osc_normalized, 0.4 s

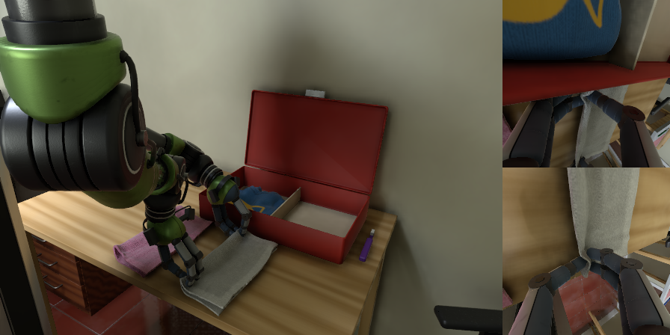R 222 50 26, 31 -38 -87, 54 -68 49, 0, tips 0 -8 142, 12 9 145, -12 9 145. L 380 176 26, 28 -35 -90, 56 -70 45, 0, tips 0 9 142, 12 -8 144, -12 -7 144. Base. Camera 121 -546 527, 34 86 -39, 93 -36 2

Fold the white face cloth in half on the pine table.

[-0.023, 0.031, 0.021, 0.000, 0.000, 0.000, 0.73, 0.000, -0.194, 0.074, 0.000, 0.162, 0.052, 0.000, 0.169, 0.053, -0.023, 0.030, 0.022, 0.000, 0.000, 0.000, 0.91, 0.000, 0.153, 0.060, 0.000, -0.129, 0.042, 0.000, -0.134, 0.048, 0.000, 0.000, 0.000]
